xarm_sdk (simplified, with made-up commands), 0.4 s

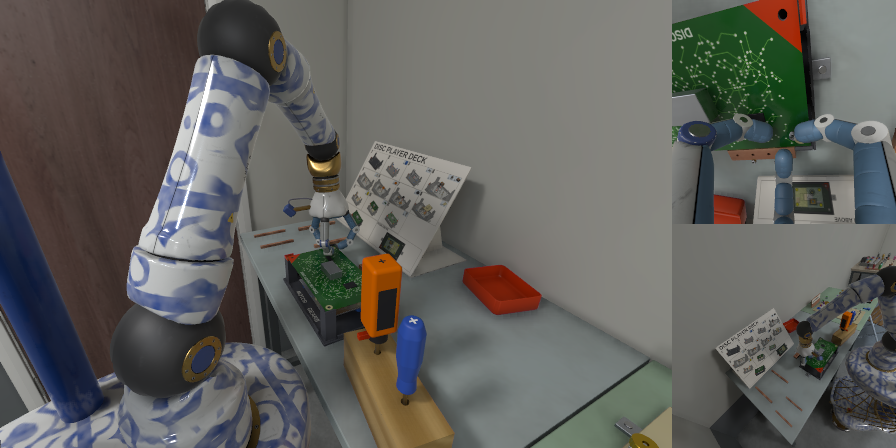R 443 211 71, 2 -12 -99, 78 62 -6, 25, tips 0 -21 132, 18 10 132, -18 10 133. Base. Camera 38 -328 437, 56 73 -40, 79 -61 0
arm.set_servo_cartesian([443.0, 211.0, 71.3, -176.5, 6.0, 128.9])
arm.set_gripper_position(148)
arm.move_thumb(0.0, -20.7, 132.4)
arm.move_index(17.5, 9.9, 132.4)
arm.move_middle(-17.5, 10.1, 132.7)
base.move(0.0, 0.0, 0.0)

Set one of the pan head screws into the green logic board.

arm.set_servo_cartesian([438.9, 216.1, 89.6, -179.1, 2.4, 119.7])
arm.move_index(17.8, 10.0, 132.6)
arm.move_middle(-17.8, 9.8, 132.5)
